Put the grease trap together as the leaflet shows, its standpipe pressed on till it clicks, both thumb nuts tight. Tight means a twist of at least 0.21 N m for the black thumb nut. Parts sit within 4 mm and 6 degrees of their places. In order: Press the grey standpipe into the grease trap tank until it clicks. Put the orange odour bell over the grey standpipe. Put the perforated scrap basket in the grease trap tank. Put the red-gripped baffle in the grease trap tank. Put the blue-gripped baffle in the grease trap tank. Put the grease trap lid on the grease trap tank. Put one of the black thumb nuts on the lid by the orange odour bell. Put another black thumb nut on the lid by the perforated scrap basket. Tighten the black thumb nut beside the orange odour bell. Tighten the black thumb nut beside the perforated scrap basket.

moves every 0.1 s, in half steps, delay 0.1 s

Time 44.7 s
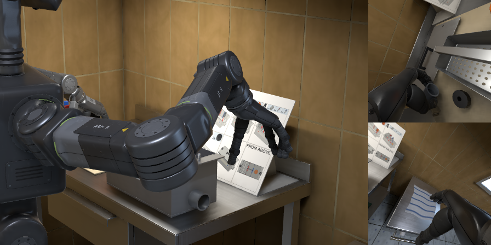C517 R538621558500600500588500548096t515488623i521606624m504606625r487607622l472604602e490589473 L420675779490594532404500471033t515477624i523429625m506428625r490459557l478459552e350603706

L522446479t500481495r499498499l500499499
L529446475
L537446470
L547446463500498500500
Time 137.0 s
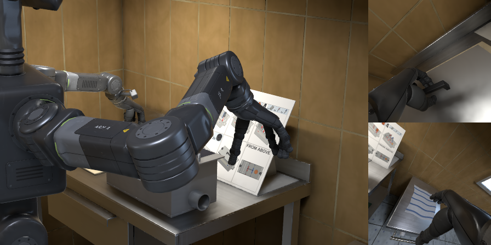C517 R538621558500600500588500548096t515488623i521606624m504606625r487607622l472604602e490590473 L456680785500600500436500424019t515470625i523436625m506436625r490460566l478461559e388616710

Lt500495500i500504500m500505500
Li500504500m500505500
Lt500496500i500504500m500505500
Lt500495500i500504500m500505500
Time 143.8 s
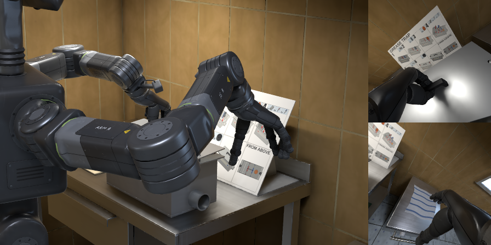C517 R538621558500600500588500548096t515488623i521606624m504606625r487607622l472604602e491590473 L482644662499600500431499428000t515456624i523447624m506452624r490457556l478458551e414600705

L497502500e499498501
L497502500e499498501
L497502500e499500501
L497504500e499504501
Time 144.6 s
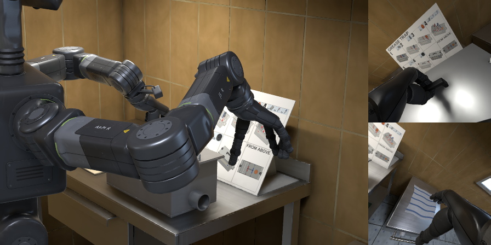C517 R538621558500600500588500548096t515488623i521606624m504606625r487607622l472604602e491590473 L482647662500600500431500428000t515456624i523447624m506452624r490457556l478458551e414601705

hold
hold
hold
hold
hold
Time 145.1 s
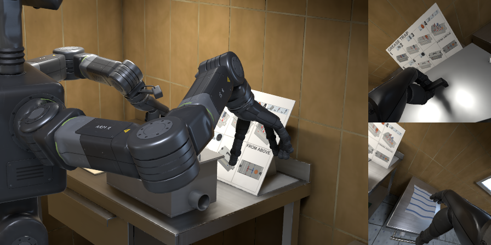C517 R538621558500600500588500548096t515488623i521606624m504606625r487607622l472604602e490590473 L482647662500600500431500428000t515456624i523447624m506452624r490457556l478458551e414601705

L497490500t498479490i498510496m499510494
L497496500t499490496i499505498m500505497
L497494500t499500500i500500499m499500500
L497492500t499501500i500499500m498499500
L496490501t499501500i500498500m499498500
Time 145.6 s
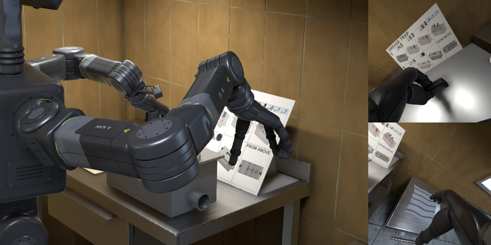C517 R538621558500600500588500548096t515488623i521606624m504606625r487607622l472604602e490590473 L482647662500600500431500428000t515458624i523445624m505451624r490457556l478458551e414601705

Lt499502499i500498500m500498499
L497492500t499503499i500497500m500497499
L496490501t500511500i500490500m500488500r500502504l501502503
L491476508t500518500i500483500m501481500r500501503l500501503
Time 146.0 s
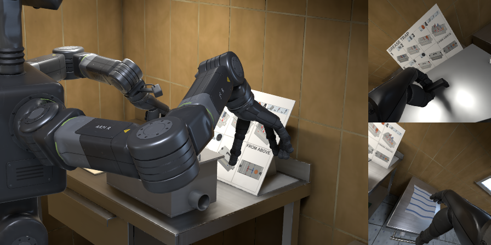C517 R538621558500600500588500548096t515488623i521606624m504606625r487607622l472604602e490590473 L482646663500600500431500428002t515461624i523442625m505446624r490457556l478458551e413600705

L483462522500502500500t500505500i501494500m501490500r500502507l501502505
L464460549500508500500t500504500i501496500m501491499r500501504l500501503
L446468577500518500500t500503500i501497500m500496500
L434482593499530499500t500507501m500496501r500500502l500500502
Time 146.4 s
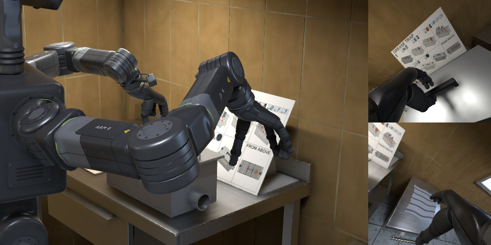C517 R538621558500600500588500548096t515488623i521606624m504606625r487607622l472604602e490590473 L476639671500600500427500432027t515472624i524431625m506429624r490460562l478460556e400598710

L432492599499540499500t500505500i500497500m500500501r500500502
L432500599500540500500t500505500m500499500r500500502
L432504599500536500500i500499500m500498500r500500502l500500502
L433508600500534500500t500503500r500500502
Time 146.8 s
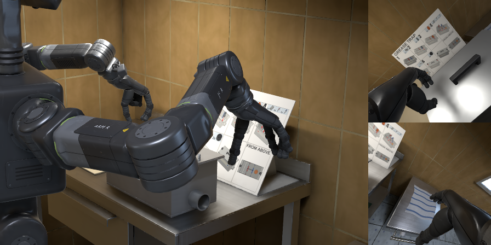C517 R538621558500600500588500548096t515488623i521606624m504606625r487607622l472604602e490590473 L462638691500600500412500453036t515479624i524427625m506427625r490460564l478460558e368600711

L433512600500534500500t500503500i500497500m500497500
L434516599500532500500m500498500l501501501
L434520599500532500500
L436526598500532500500
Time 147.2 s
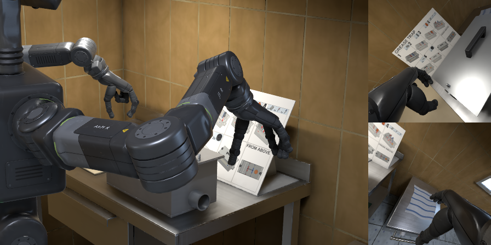C517 R538621558500600500588500548096t515488623i521606624m504606625r487607622l472604602e490590473 L450641708500600499404500472041t514481624i524425625m506425625r490460566l478461560e351601706

L436530598501532501500
L436536595501532501500
L437538593501532499500
L439542592501532499500
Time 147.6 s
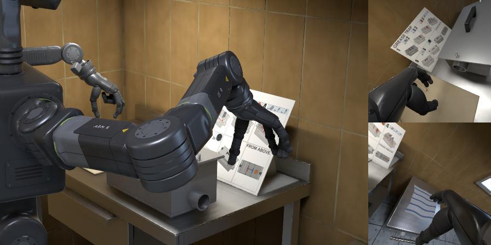C517 R538621558500600500588500548096t515488623i521606624m504606625r487607622l472604602e490590473 L436648728500600499400500493042t514481624i524424625m506425625r490460566l479461560e341600702

L440544594501532501500
L440548591501534501500
L443552588500538500500
L444556587501536499500
